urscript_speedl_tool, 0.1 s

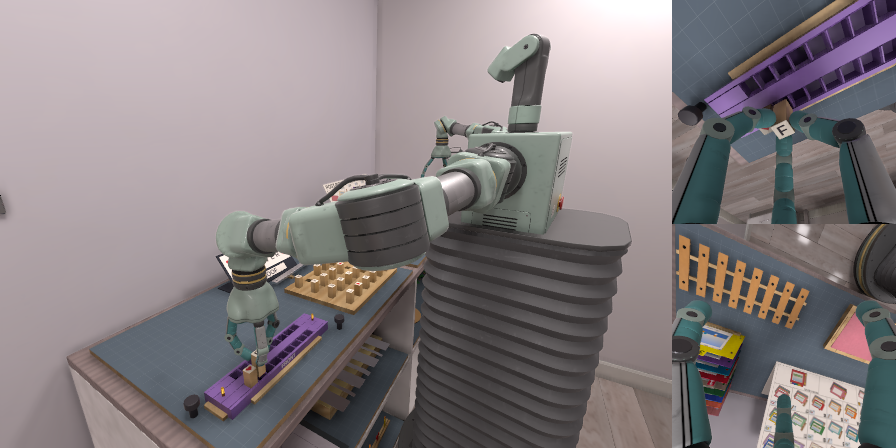R 513 212 1546, 0 100 0, -64 0 -76, 142, tips 0 -82 147, 71 41 147, -71 41 147. L -159 405 503, 0 100 -1, 53 1 85, 17, tips 0 15 146, 16 -9 146, -14 -8 147. Base. Camera 492, -1 28 96, 100 2 0

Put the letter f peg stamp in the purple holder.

speedl(in_tool([0.000, 0.000, 0.000, 0.00, 0.00, 0.00]), a=5) # right
rq_move(0) # right
set_thumb([0.000, 0.000, 0.000]) # right
set_index([0.000, 0.000, 0.000]) # right
set_middle([0.000, 0.000, 0.000]) # right
speedl(in_tool([0.004, 0.000, 0.054, 0.00, 0.00, 0.00]), a=5) # left
rq_move(252) # left
set_thumb([0.000, 0.000, 0.000]) # left
set_index([0.000, 0.000, 0.000]) # left
set_middle([0.000, 0.000, 0.000]) # left
set_base([0.000, 0.000, 0.00])
